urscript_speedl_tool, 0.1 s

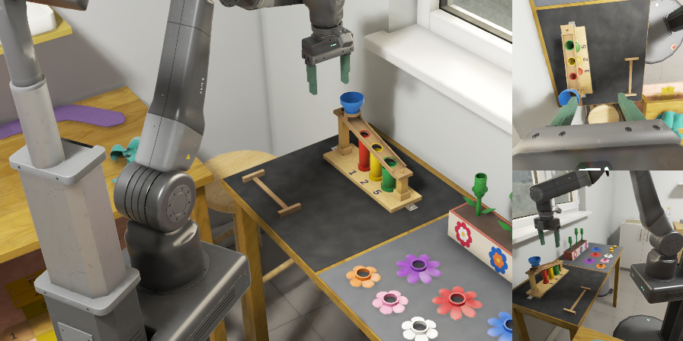R 87 951 1739, 0 100 0, -87 0 -49, 76. Base. Camera 1966, -5 56 83, 100 9 0

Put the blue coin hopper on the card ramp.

halt
